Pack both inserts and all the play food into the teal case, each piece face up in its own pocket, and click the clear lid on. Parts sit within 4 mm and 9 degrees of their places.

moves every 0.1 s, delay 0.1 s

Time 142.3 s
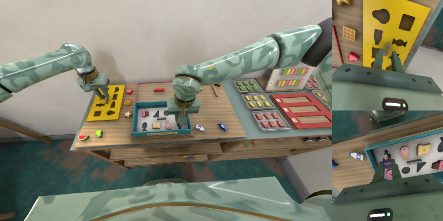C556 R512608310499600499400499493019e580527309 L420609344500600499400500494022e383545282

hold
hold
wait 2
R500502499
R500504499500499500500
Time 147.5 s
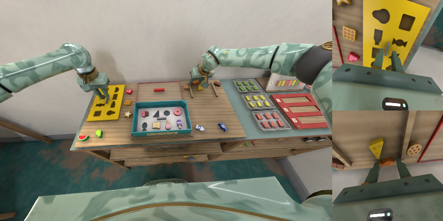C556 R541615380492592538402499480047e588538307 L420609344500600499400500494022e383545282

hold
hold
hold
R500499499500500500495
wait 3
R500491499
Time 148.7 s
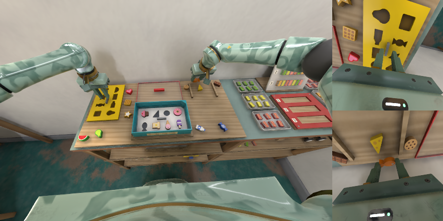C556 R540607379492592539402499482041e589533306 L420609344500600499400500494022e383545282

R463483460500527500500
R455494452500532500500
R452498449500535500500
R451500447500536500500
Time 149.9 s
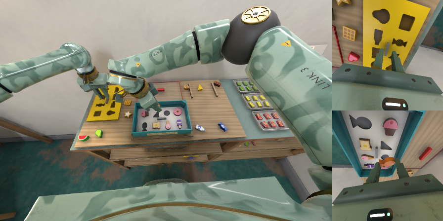C556 R485599320536592515464499593041e534526309 L420609344500600499400500494022e383545282

R473524470500519501500
R485524484500511501500
R494518494
R500509499
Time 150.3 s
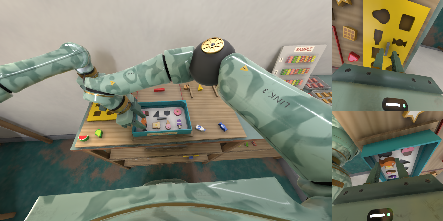C556 R473607306538592503493500600041e521536304 L420609344500600499400500494022e383545282

hold
hold
hold
hold
R501501499
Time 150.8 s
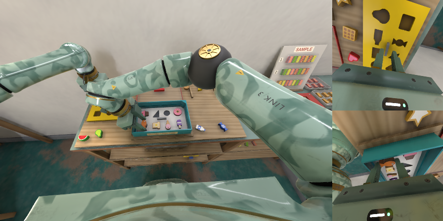C556 R473610306538593503493500600041e521538304 L420609344500600499400500494022e383545282

R501503498500499500500
R501504499
R500504499
R500504499
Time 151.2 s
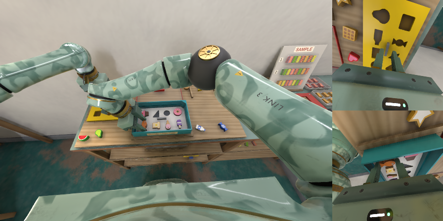C556 R473611306538593503492500600041e521538304 L420609344500600499400500494022e383545282

R500504499
R501503500
R501502500e501505501
hold
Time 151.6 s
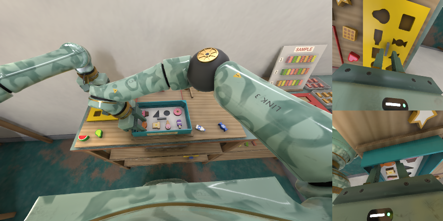C556 R473613306538593503492500600041e521539304 L420609344500600499400500494022e383545282

hold
hold
hold
R500500499501500500510
R500500499500500500506
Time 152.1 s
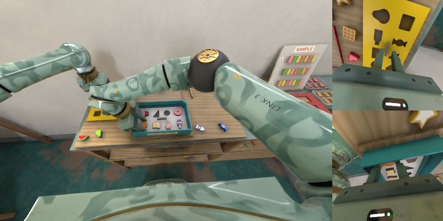C556 R473613306538593503492500600041e521540304 L420608344500600499400500494022e383545282

R500500500500500500500
R500499500
hold
hold
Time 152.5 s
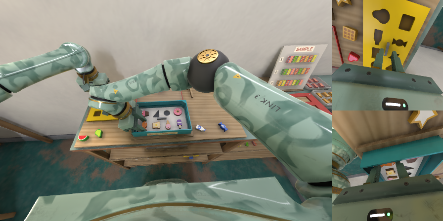C556 R473613306538592504492499600041e521540304 L420609344500600499400500494022e383545282

hold
hold
R500496499
R500489499
R502479502
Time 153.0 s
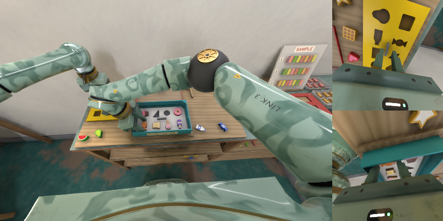C556 R473612305538592504492499600047e521540304 L420609344500600499400500494022e383545282

R506470507500500501500
R515471517500501503500
R524482528499501505500
R533493539499502507497
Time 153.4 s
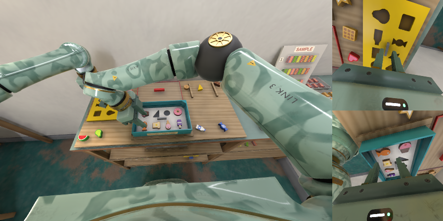C556 R476602309536593504492499600047e526532306 L420609344500600499400500494022e383545282

R538498545499502508500
R541500548499502508500e552504511
R542500549500502508500
R542501549500502509500
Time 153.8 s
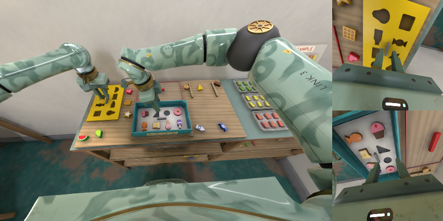C556 R490600327525597502495500600044e546531312 L420609344500600499400500494022e383545282

R541500549500502509500
R541501549500502509500
R541502549500502509500
R539508547500502508500
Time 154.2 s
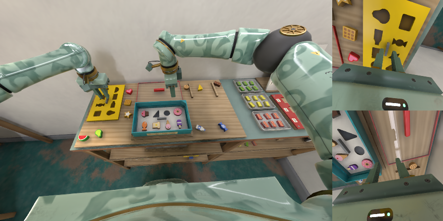C556 R508601348512599501498500600044e563534313 L420609344500600499400500494022e383545282

R536515544501501508500
R529519535501501506500
R520517524501501504500
R510511513
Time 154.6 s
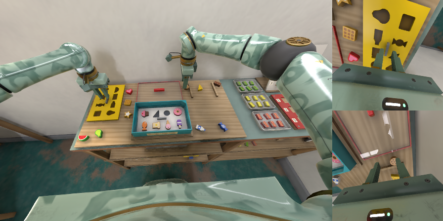C556 R523606366501600500500500600044e569539312 L420609344500600499400500494022e383545282

hold
R500500500
R500499499
hold
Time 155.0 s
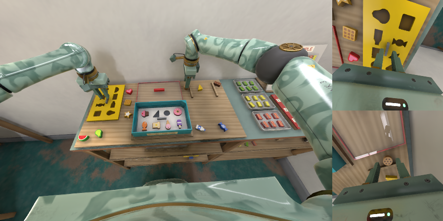C556 R526609370499600501501499600044e568541312 L420609344500600499400500494022e383545282

hold
hold
R500504499500500501500
R501509499
R501512499
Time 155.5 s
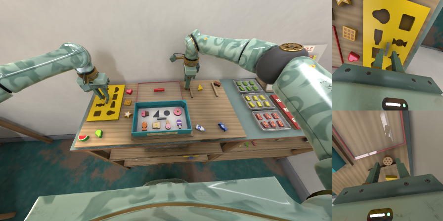C556 R526610370499600501501499600044e569542312 L420609344500600499400500494022e383545282

R500511499
R500509499
R500506500
R500503500
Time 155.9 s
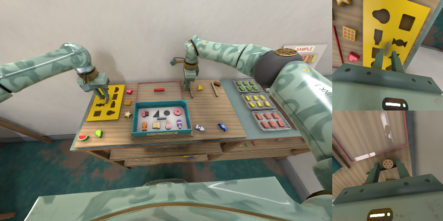C556 R526614370499600501501499600044e568544312 L420609344500600499400500494022e383545282

hold
R500500499
R500500499500501500481
hold
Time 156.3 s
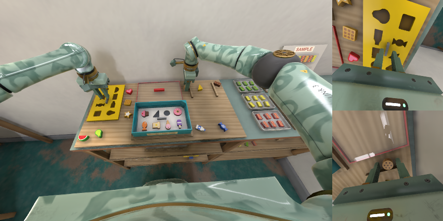C556 R526615370499600501501499600044e568545312 L420609344500600499400500494022e383545282

R500499500500500500500
hold
R500499499
R500499499500500500495
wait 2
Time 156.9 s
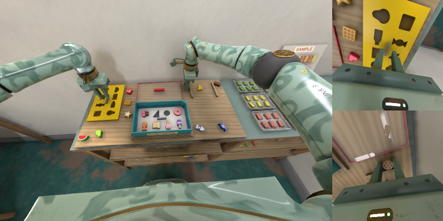C556 R526615370499600501501499600029e568545312 L420609344500600499400500494022e383545282

R496492493500503500500
R491483485500507500500
R483469471500512500500
R475459459500518500500
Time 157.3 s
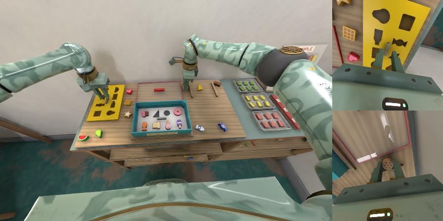C556 R523611366499600501508499600029e570543312 L420609344500600499400500494022e383545282

R469462450499522500500e512484498
R466472445499524500500
R465486444499525500500
R466496445499525500500
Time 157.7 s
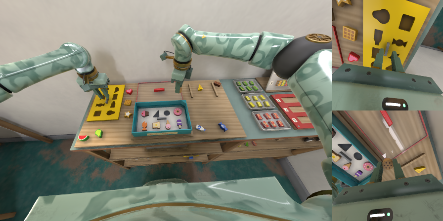C556 R510597345499600502538499592029e575536311 L420609344500600499400500494022e383545282

R470508450499522500500
R475516460499517500500
R484525474499511500500
R492529486499506500500
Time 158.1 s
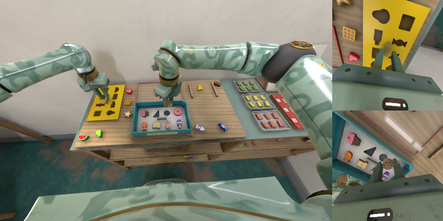C556 R499601327499600501563500578029e571540312 L420609344500600499400500494022e383545282

R497525494
R500516499
R501507500
hold
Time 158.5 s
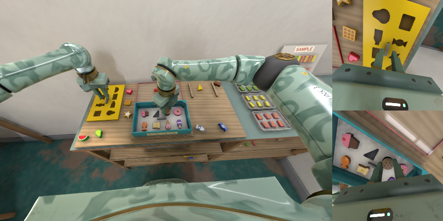C556 R498610325500600500566500575029e569547312 L420609344500600499400500494022e383545282

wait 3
R499501499
R498502499500501500500
R499504499
R500504499
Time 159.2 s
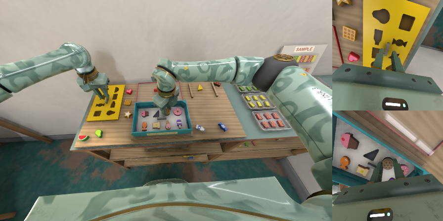C556 R497611324500600500566500575029e568548311 L420609344500600499400500494022e383545282

R500504499
R500503500
R500503500
R501502500
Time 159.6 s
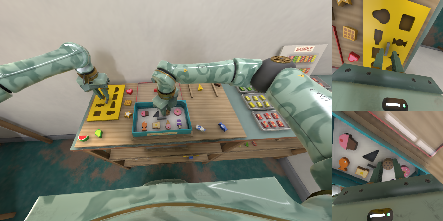C556 R497613324499600500566500575029e568549311 L420609344500600499400500494022e383545282

hold
hold
R500500499
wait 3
R500500500501500500510
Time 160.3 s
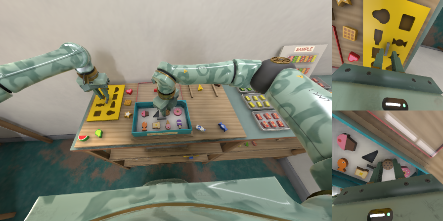C556 R497614324499600500566500575029e568549311 L420609344500600499400500494022e383545282

R500500500501500500506
hold
R500499499
R500495499
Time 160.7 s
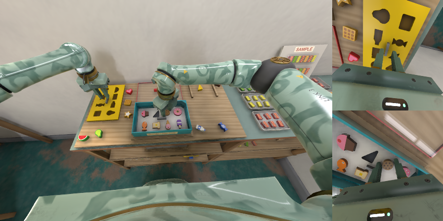C556 R497614325500600501566500575035e568549311 L420609344500600499400500494022e383545282

R500488499
R501479500
R501469501
R506470506500502501500
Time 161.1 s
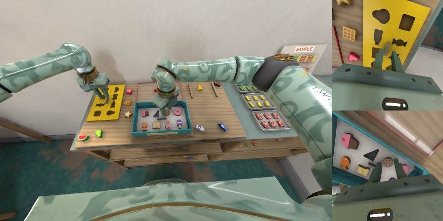C556 R498609324499600501566500575035e569546312 L420609344500600499400500494022e383545282

R515479513501505502500
R528490522502509503508e529500494
R539497532504512504500
R547500539505515504500
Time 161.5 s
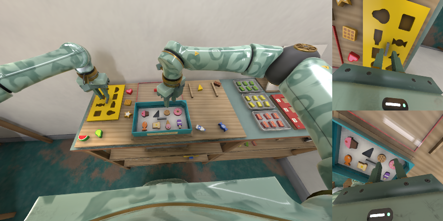C556 R504600330497600503571500570040e576542311 L420609344500600499400500494022e383545282

R550499542506516505500
R551500542507516504500
R551502543507516504500
R549508541507515503500
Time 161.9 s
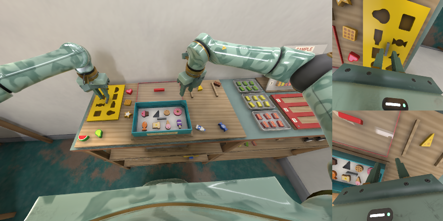C556 R524600347492599512585501553043e592543305 L420609344500600499400500494022e383545282

R546516538506514502500
R537519530506512502500
R525516520504508501500
R514510511503504500500
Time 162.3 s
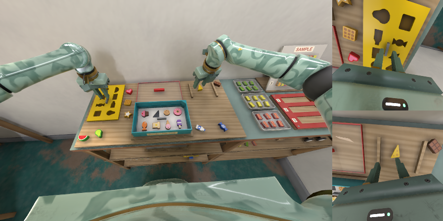C556 R543606363491597522594501534043e599547300 L420609344500600499400500494022e383545282

hold
hold
hold
hold
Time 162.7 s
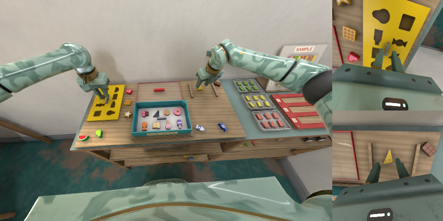C556 R546608366492597525595500531043e600549300 L420609344500600499400500494022e383545282

hold
R499504500
R499509500
R500512500
R500512499
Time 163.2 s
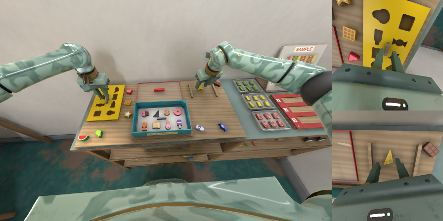C556 R546611366492597525595500531043e599550300 L420609344500600499400500494022e383545282

R500509499
R500506499
R500503499
hold
